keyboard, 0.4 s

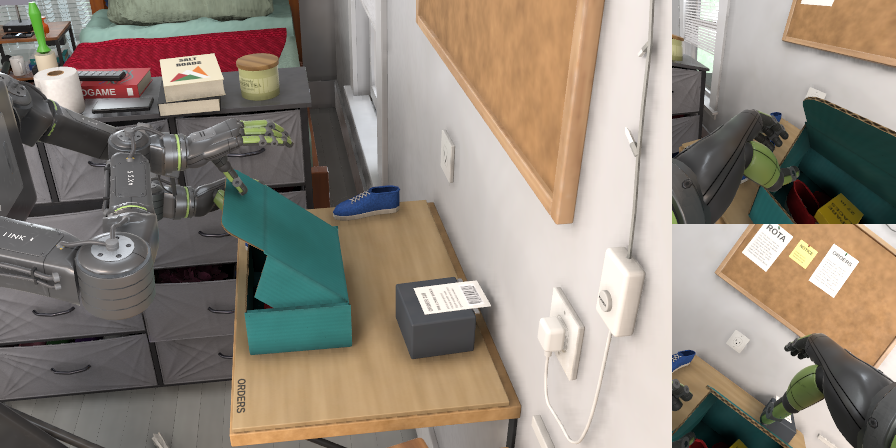R -150 546 1136, 67 71 23, 67 -71 22, 96, tips 16 -11 124, 21 106 124, 4 106 125, -12 107 122, -28 104 102. L -165 690 1222, 85 46 -24, -39 26 -89, 43, tips 15 -17 124, 21 -78 125, 4 -72 125, -12 -71 122, -28 -75 110. Base. Camera 836, -2 51 86, 100 4 0

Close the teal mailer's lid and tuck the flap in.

R> a10 f13 s1 L> a28 r1 w14 i7 e4 z11 index 1 -3 1 ring 0 -3 0 little 0 -3 0
